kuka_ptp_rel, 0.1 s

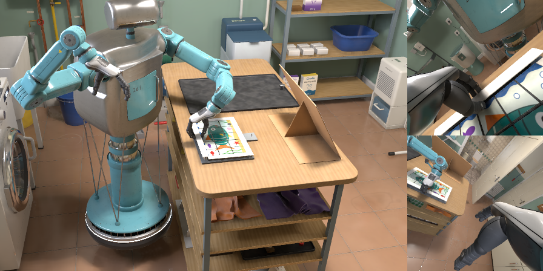R joints -2 92 65 113 110 -100 9, 360 -400 363, 0 0 -100, 92 38 0, 96, tips 15 -12 123, 21 106 124, 4 106 125. L joints 80 13 -73 75 103 -86 -75, 455 -6 40, -1 -1 -100, 69 72 -1, 20, tips 15 -29 124, 24 -63 126, 6 -64 125. Torso joints 240. Base. Camera 1395 -1398 1050, -47 72 -52, 83 56 2

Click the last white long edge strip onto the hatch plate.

L: GRIP(5.0)
